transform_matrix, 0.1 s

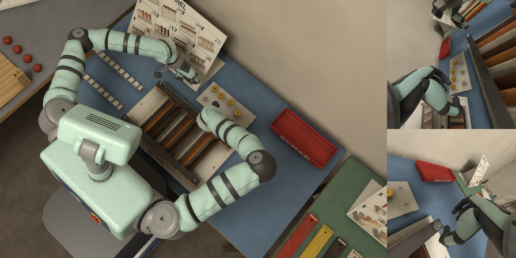R 458 -184 941, 0 0 -100, 38 -92 0, 20, tips 14 17 91, 14 61 91, 5 36 62. L 518 96 955, -1 0 -100, -45 89 0, 19, tips 13 -17 90, 14 -61 91, 6 -36 62. Base. Camera 6 -306 2305, 27 18 -95, 67 -74 5
right matrix: 0.924 0.382 0.002 0.458 0.382 -0.924 0.002 -0.184 0.002 -0.001 -1.000 0.941; gripper: 0.020; thumb: 0.014 0.017 0.091; index: 0.014 0.061 0.091; middle: 0.005 0.036 0.062
left matrix: -0.892 -0.453 -0.007 0.518 -0.453 0.892 -0.003 0.096 0.008 0.001 -1.000 0.955; gripper: 0.019; thumb: 0.013 -0.017 0.090; index: 0.014 -0.061 0.091; middle: 0.006 -0.036 0.062
base: 0.000 0.000 0.000

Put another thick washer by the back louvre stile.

right thumb: 0.013 0.016 0.091
left matrix: -0.911 -0.413 -0.001 0.539 -0.413 0.911 0.002 0.053 0.000 0.002 -1.000 0.946; index: 0.014 -0.062 0.091; middle: 0.006 -0.036 0.063
